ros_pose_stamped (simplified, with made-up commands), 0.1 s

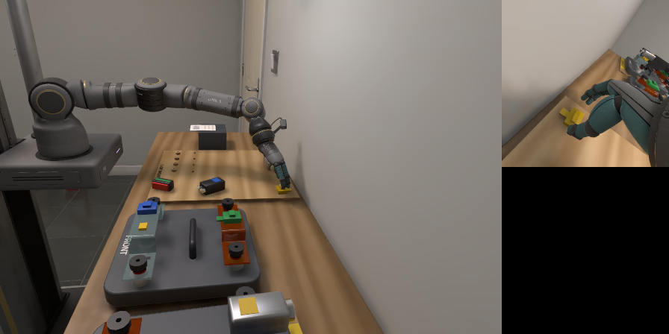R 692 -162 50, 30 2 -95, 6 -100 0, 52, tips 12 7 104, 20 71 106, 6 72 105. Base. Camera 479 -910 424, 15 90 -40, 99 -14 5
pose: {position: {x: 0.6917, y: -0.1621, z: 0.0505}, orientation: {x: -0.988, y: -0.031, z: -0.154, w: 0.005}}
gripper: {position: 0.0516}
thumb: {thumb_x: 0.0125, thumb_y: 0.0074, thumb_z: 0.1044}
index: {index_x: 0.0199, index_y: 0.0714, index_z: 0.1057}
middle: {middle_x: 0.0057, middle_y: 0.0718, middle_z: 0.1050}
base: {forward: 0.0000, left: 0.0000, turn_left: 0.000}

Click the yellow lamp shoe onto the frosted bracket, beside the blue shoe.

pose: {position: {x: 0.6924, y: -0.1625, z: 0.0336}, orientation: {x: -0.987, y: -0.031, z: -0.158, w: 0.006}}
gripper: {position: 0.0445}
thumb: {thumb_x: 0.0125, thumb_y: 0.0101, thumb_z: 0.1044}
index: {index_x: 0.0199, index_y: 0.0696, index_z: 0.1047}
middle: {middle_x: 0.0057, middle_y: 0.0684, middle_z: 0.1050}
base: {forward: 0.0000, left: 0.0001, turn_left: 0.000}
